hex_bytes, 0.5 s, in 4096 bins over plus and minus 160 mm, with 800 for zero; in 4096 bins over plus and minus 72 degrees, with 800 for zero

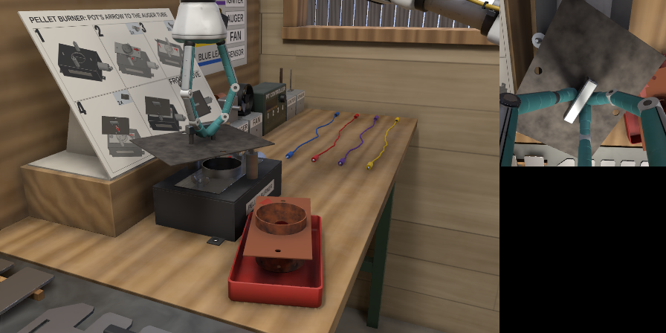R -78 201 733, 0 100 0, 62 0 -78, 8, tips 0 -15 200, 5 7 198, -6 7 198. Base. Camera 1236, 0 34 94, 100 0 0

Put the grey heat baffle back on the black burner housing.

A867078308007FF599FFF8008008008047F18027EF7F1802800800800
